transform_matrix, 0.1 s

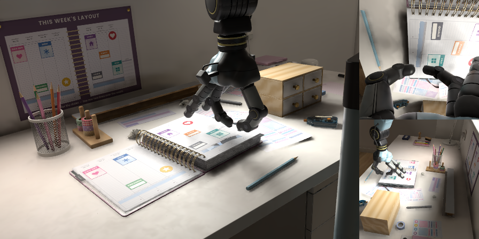R 312 -226 54, 1 -1 -100, 99 -16 1, 16, tips 0 -21 158, 30 125 157, 0 18 160, -30 125 157. Base. Camera -101 385 361, 65 -68 -36, -74 -66 -9
matrix: 0.157 0.988 0.013 0.312 0.988 -0.156 -0.011 -0.226 -0.009 0.015 -1.000 0.054; gripper: 0.016; thumb: 0.000 -0.021 0.158; index: 0.030 0.125 0.157; middle: 0.000 0.018 0.160; ring: -0.030 0.125 0.157
base: 0.000 0.000 0.000

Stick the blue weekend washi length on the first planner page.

matrix: 0.155 0.988 0.013 0.313 0.988 -0.155 -0.010 -0.226 -0.008 0.015 -1.000 0.046; thumb: 0.000 -0.022 0.158; middle: 0.000 0.019 0.160; ring: -0.030 0.126 0.156
